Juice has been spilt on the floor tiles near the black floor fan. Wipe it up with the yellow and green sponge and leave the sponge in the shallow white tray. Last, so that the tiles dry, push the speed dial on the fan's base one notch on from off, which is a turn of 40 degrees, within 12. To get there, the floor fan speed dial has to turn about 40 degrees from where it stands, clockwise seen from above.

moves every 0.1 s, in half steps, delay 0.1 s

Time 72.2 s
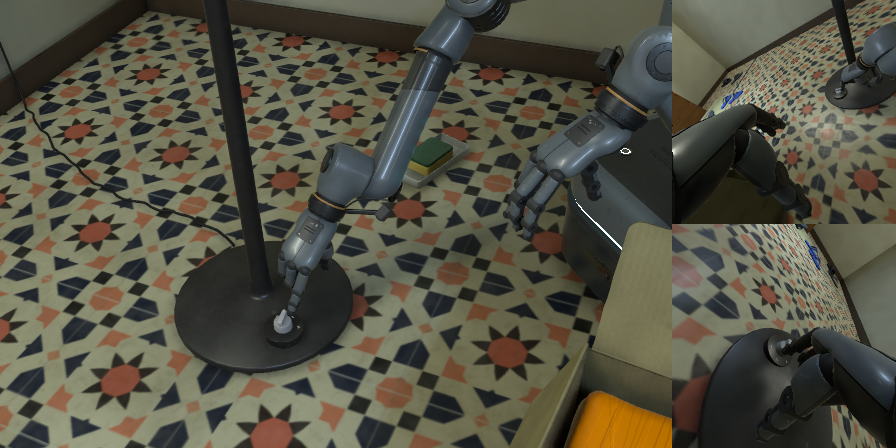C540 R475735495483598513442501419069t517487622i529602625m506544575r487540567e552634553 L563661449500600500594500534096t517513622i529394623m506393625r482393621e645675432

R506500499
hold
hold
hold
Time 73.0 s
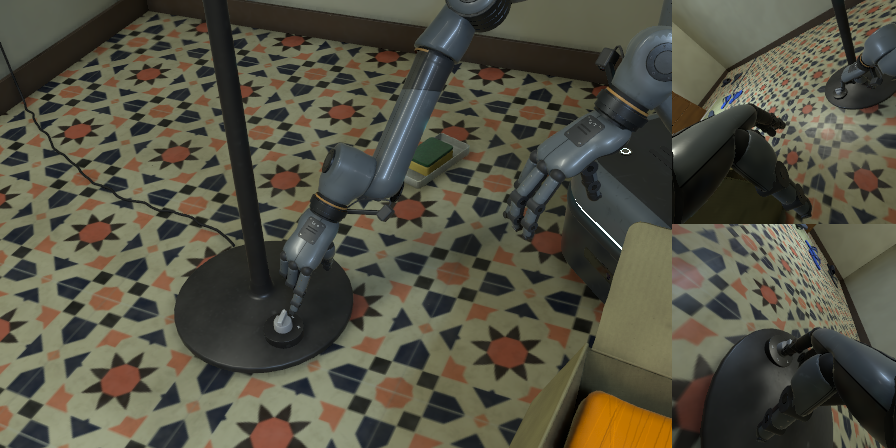C540 R476735495483598513442501419069t517487622i529601625m506544575r487540567e553635554 L563661449500600500594500534096t517513622i529394623m506393625r482393621e645675432

hold
hold
hold
hold
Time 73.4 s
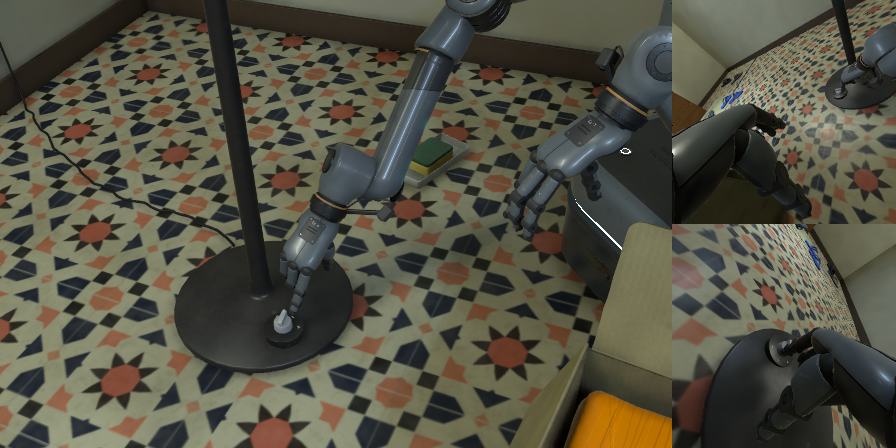C540 R476735494483598513442501419069t517487622i529601625m506544575r487540567e553635554 L563661449500600500594500534096t517513622i529394623m506393625r482393621e645675432

hold
hold
hold
hold
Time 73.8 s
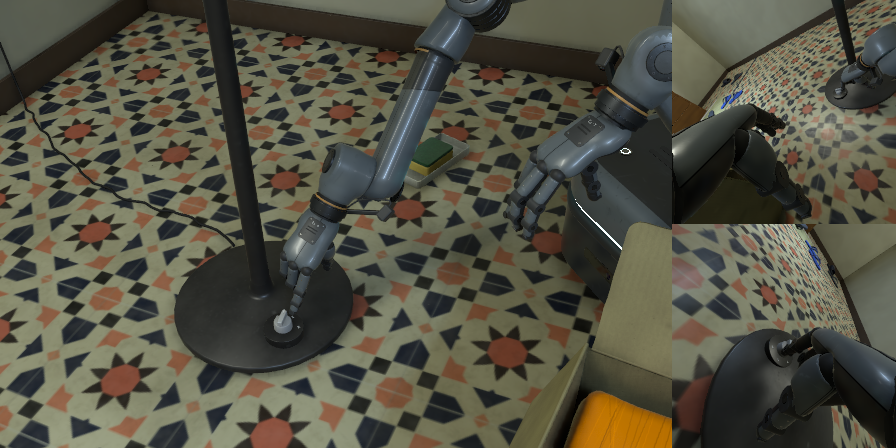C540 R476735494483598513442501419069t517487622i529601625m506544575r487540567e553635554 L563661449500600500594500534096t517513622i529394623m506393625r482393621e645675432

hold
hold
hold
hold
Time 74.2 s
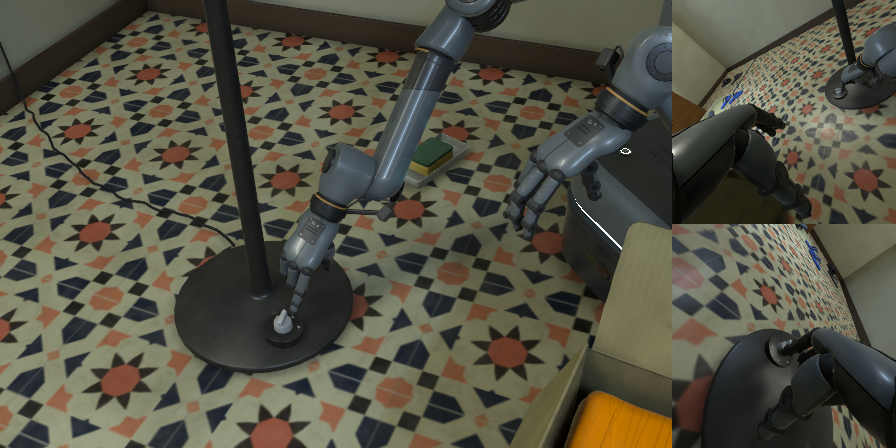C540 R476735494483598513442501419069t517487622i529601625m506544575r487540567e553635554 L563661449500600500594500534096t517513622i529394623m506393625r482393621e645675432

hold
hold
hold
hold
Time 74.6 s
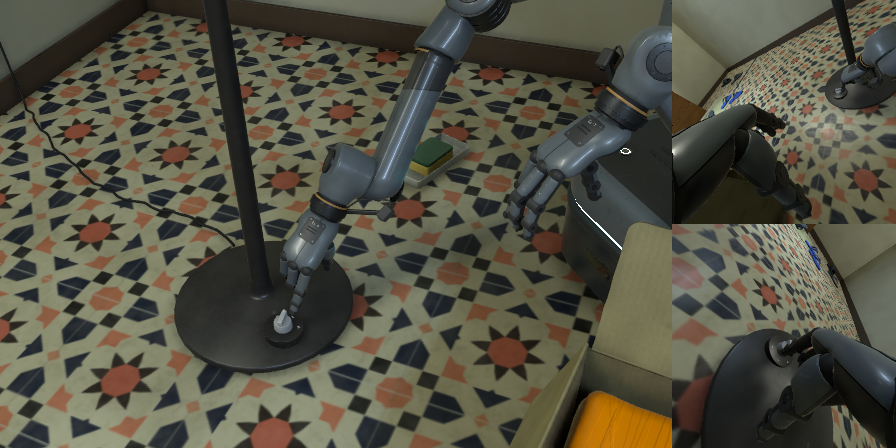C540 R476735494483598513442501419069t517487622i529601625m506544575r487540567e553635554 L563661449500600500594500534096t517513622i529394623m506393625r482393621e645675432

hold
hold
hold
R508494498
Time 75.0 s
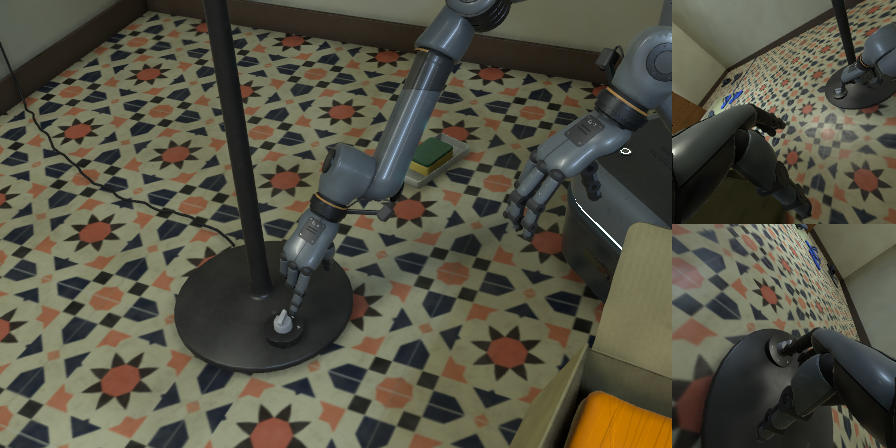C540 R476735494483598513442501419069t517487622i529601625m506544575r487540567e553635554 L563661449500600500594500534096t517513622i529394623m506393625r482393621e645675432

R514484497
R514466497
R508450500
R510436506
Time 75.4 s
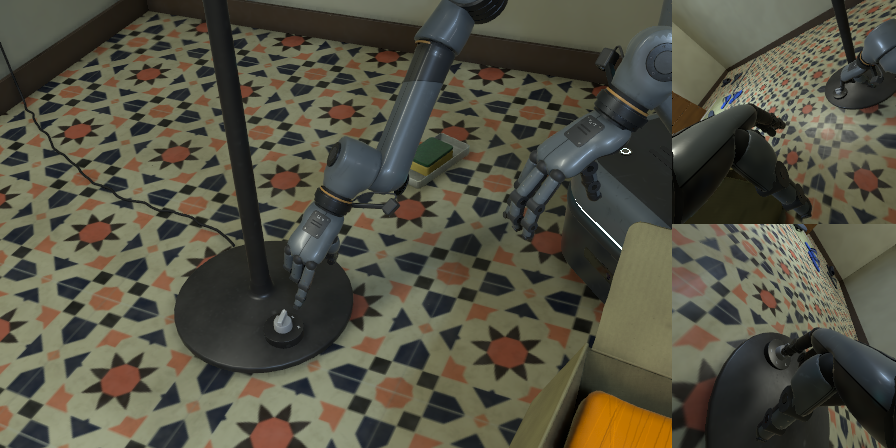C540 R478730494483598513442501419069t517487622i529601625m506544575r487540567e552633559 L563661449500600500594500534096t517513622i529394623m506393625r482393621e645675432

R514430517
R519426526
R520426532
R519440528
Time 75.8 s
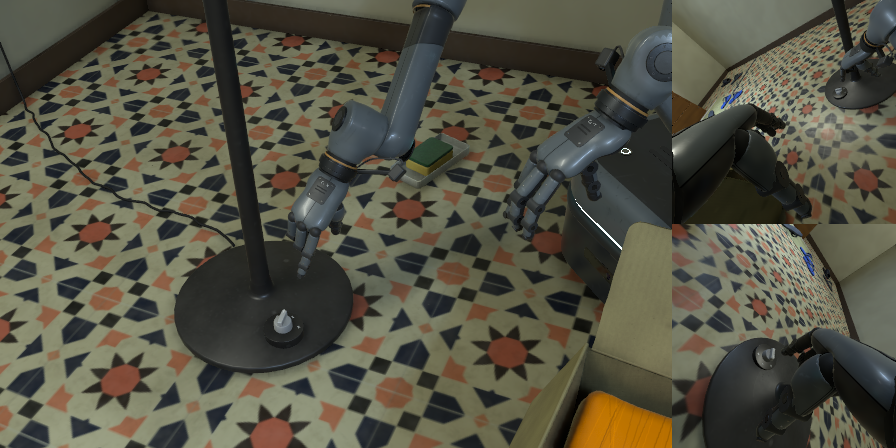C540 R481715498482598513442500419069t517487622i529601625m506544575r487540567e551623570 L563661449500600500594500534096t517513622i529394623m506393625r482393621e645675432

R513456520
R507478511
hold
R502500500
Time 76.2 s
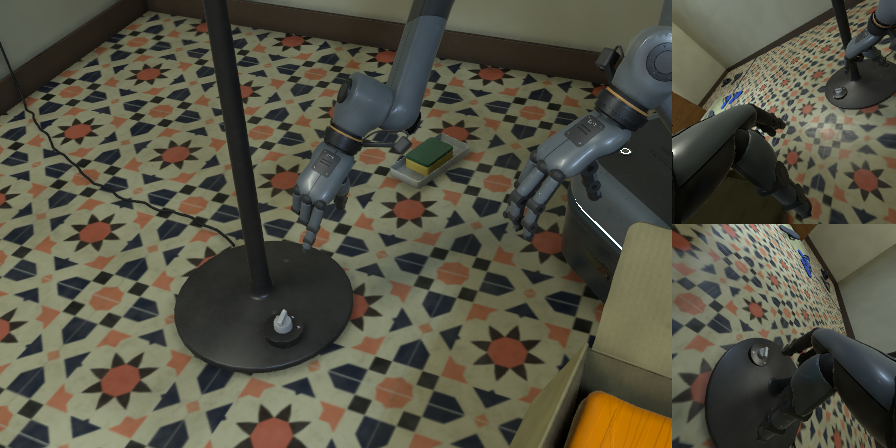C540 R483707502483598513442500419069t517487622i529601625m506544575r487540567e552616578 L563661449500600500594500534096t517513622i529394623m506393625r482393621e645675432

hold
hold
hold
hold
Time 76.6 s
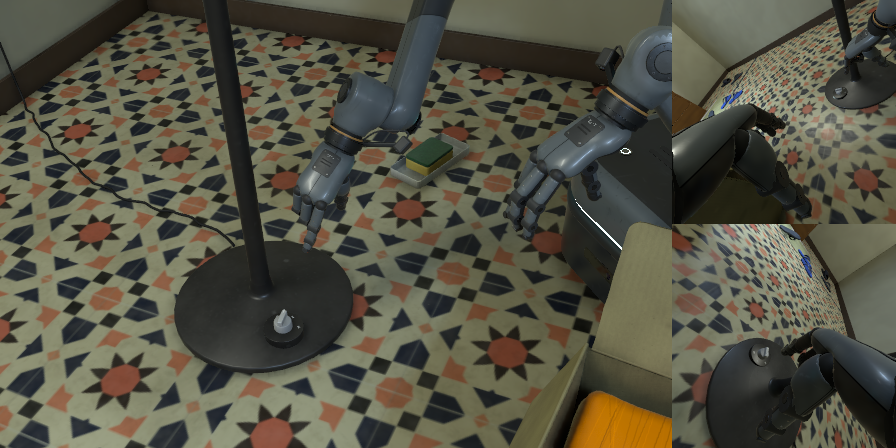C540 R483707502483598513442501419069t517487622i529601625m506544575r487540567e552615578 L563661449500600500594500534096t517513622i529394623m506393625r482393621e645675432

hold
hold
hold
hold
